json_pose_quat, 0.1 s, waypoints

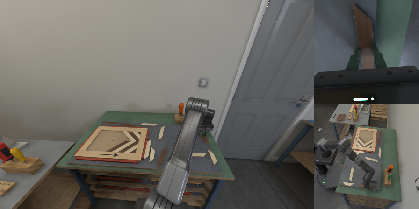R 649 -353 836, 0 0 -100, 3 -100 0, 30. Base. Camera -76 5 1517, 88 6 -47, 7 -100 0
{"arm": {"position": [0.649, -0.353, 0.836], "rotation": [0.001, -1.000, -0.016, 0.000], "gripper": 0.030}, "base": [0.000, 0.000, 0.000]}

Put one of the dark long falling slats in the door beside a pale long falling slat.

{"arm": {"position": [0.649, -0.343, 0.856], "rotation": [0.002, -1.000, -0.016, -0.001], "gripper": 0.000}, "base": [0.000, 0.001, 0.000]}
